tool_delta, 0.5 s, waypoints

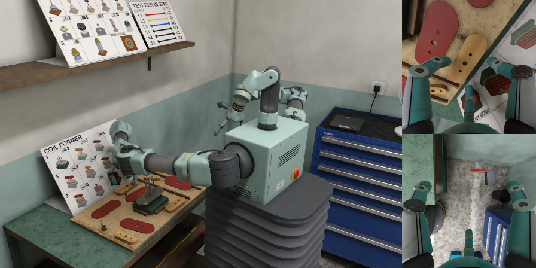R 151 674 1649, -21 91 36, 84 -2 55, 142, tips 0 -82 147, 71 41 147, -71 41 147. L -333 818 1398, 0 100 -1, -88 0 -47, 76, tips 0 46 147, 40 -23 147, -40 -23 147. Camera 878, 1 39 92, 100 -1 0

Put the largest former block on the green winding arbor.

R500499498t500500500i500500500m500500500 L500502529500499500501t500500500i500500500m500500500
